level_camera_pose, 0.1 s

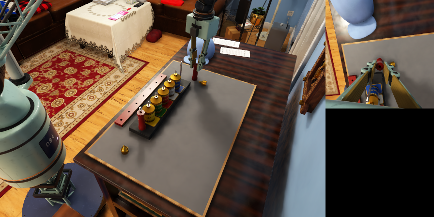R 172 606 912, 0 100 0, 72 0 -70, 28. Camera 707, 0 71 70, 100 0 0
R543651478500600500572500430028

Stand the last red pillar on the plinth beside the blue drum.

R543650478500600500572500430022
